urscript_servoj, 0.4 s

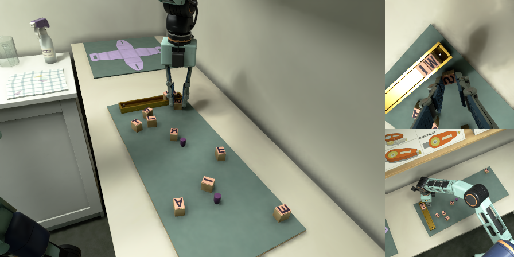R joints -22 57 32 74 -31 57 -22, 492 391 44, -1 0 -100, 99 -15 -1, 25. Torso joints 387. Base. Camera 432 -331 476, 12 79 -60, 99 -12 5
servoj([-0.3832, 1.0007, 0.5506, 1.3002, -0.5482, 0.9969, -0.3911])
rq_move(208)
set_torso([0.387])
set_base([0.000, 0.000, 0.0000])

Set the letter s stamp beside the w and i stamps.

servoj([-0.3825, 0.9973, 0.5517, 1.3005, -0.5468, 0.9999, -0.3918])
rq_move(252)
